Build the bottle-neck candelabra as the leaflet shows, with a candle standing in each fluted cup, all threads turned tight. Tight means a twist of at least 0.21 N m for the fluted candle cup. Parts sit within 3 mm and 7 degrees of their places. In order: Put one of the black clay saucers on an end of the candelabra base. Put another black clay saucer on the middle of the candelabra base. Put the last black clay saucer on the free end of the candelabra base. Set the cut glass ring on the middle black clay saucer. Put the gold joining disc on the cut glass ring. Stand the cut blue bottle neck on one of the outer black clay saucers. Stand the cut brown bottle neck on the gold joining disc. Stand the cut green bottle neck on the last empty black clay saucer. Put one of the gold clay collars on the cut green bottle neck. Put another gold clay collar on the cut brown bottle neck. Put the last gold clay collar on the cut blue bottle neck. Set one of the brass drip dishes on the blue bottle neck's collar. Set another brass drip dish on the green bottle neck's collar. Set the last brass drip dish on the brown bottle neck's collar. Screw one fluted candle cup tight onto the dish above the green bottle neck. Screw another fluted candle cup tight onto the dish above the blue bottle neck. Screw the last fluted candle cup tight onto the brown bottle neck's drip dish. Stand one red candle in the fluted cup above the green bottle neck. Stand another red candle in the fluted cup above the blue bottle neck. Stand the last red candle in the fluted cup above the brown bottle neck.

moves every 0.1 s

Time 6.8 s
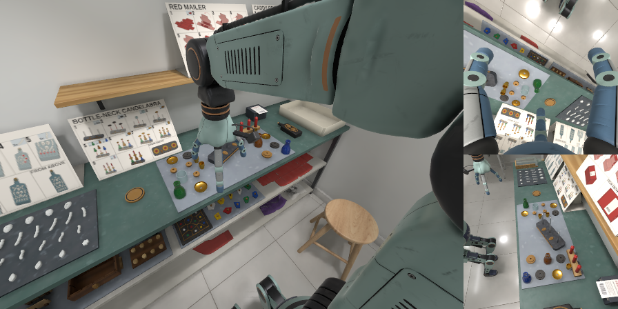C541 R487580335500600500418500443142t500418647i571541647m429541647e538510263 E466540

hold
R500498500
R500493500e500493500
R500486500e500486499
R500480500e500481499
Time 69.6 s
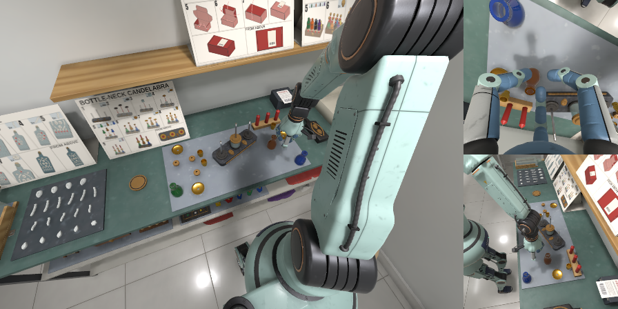C557 R559653367499600500402499478026t500477645i517510644m483510644e548523312 E480557

R549509484
R547510485
R540510487m497501501
R531510491
R518509495i501500500
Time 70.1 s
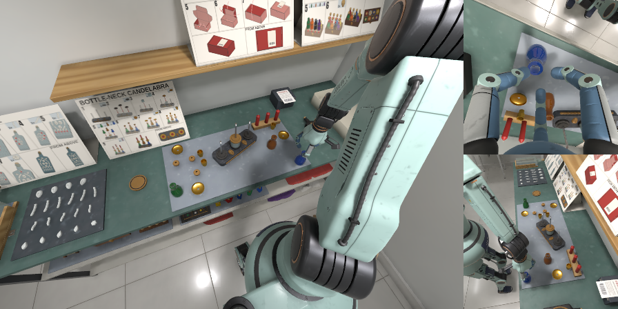C557 R580659361499600500402499478037t500473647i523513646m477513646e560525312 E480557

R507508498
R502505499
hold
R500500500
hold
hold
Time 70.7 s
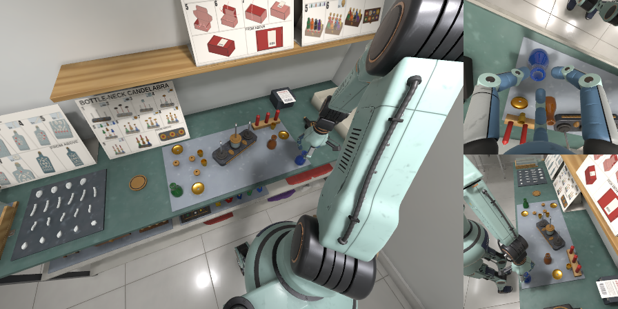C557 R581661360500600500402500478038t500473647i523513646m477513646e561526313 E480557

R500503501
R501507502
R502513503
R502516503t500505500i496498500m504498500
R501514501
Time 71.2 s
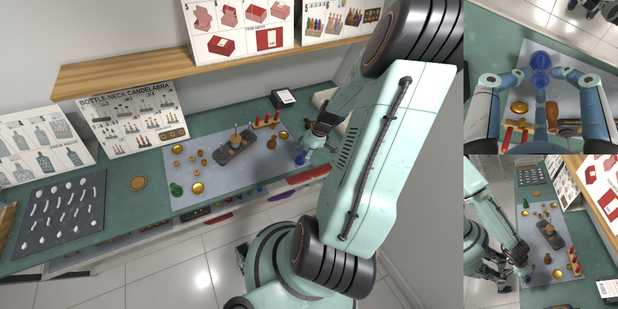C557 R582667361500600500402500478034t500475647i522513646m478512647e562529317 E480557

R501509500t500505500m504498500
R500505500t500505500i496498500m504498500
Rt500505500i496498500m504498500
Rt500505500i496498500m504498500
Rt500500499i500499500m504498500
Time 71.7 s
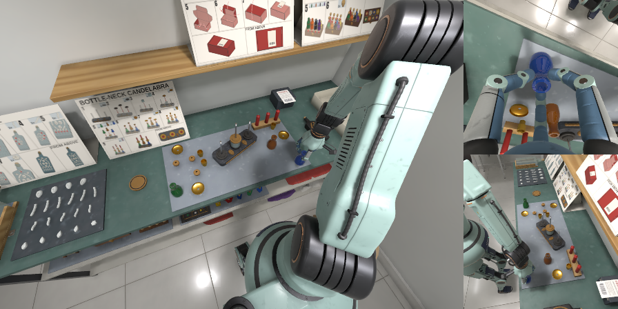C557 R582668361500600500402500478024t500481647i518511647m483510647e563531319 E480557

Rt500504498i496497498m504498498
Rt500510495i488493494m511494494
Rt500516493i481490490m517490490
Rt500512495i485491492m513492493
hold
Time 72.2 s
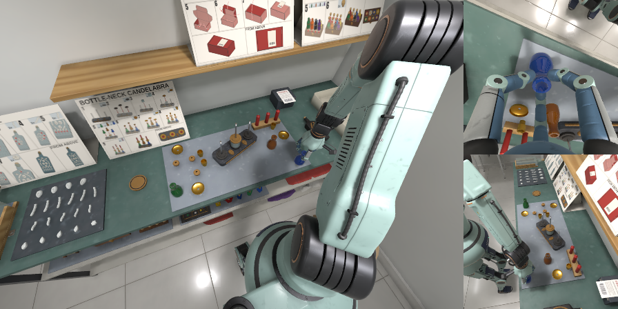C557 R582668361500600500402500478021t500482646i516511646m485509646e563531319 E480557

hold
R499495501
R497488502
R489481506
R480475511
